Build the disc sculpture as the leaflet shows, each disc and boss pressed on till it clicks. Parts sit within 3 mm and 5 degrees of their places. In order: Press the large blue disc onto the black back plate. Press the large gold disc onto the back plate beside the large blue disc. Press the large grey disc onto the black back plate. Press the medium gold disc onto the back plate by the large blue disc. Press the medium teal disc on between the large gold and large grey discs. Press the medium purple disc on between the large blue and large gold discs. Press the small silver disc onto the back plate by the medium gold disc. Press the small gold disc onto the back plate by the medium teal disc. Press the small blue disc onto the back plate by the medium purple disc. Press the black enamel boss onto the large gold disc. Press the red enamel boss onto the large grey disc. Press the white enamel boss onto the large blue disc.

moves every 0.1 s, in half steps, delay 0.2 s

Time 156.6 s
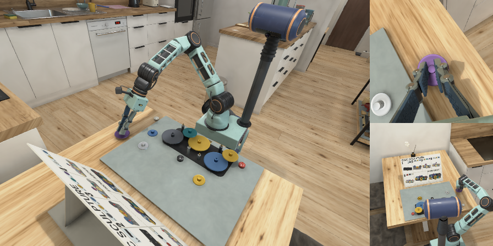C538 R441641416460586470441500580014e513569513

R500454500
R499476499
hold
hold
hold
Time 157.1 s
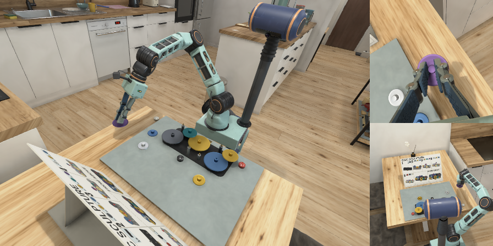C538 R441627416460587470441500580014e514568512

R509492497
R521484493
R547486482500496500500
R571492472500492500500
R588496467500486500500
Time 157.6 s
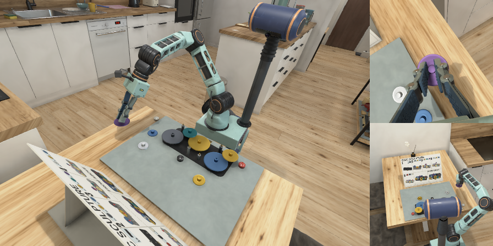C538 R446625414460586470440500580014e517566512

R594498464501482499500
R594500464500478497500
R592500462500476497500
R591500464500476497500
R594500464500474497500e489508506
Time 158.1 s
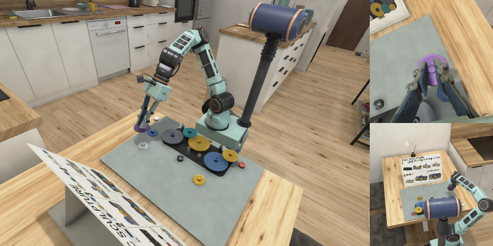C538 R471625404465586463427500568014e522564514

R592500465499472499500e484510504
R594500464499472499500e486508497
R595500462500474500500e486502489
R594500464500476500500
R592500462499476499500
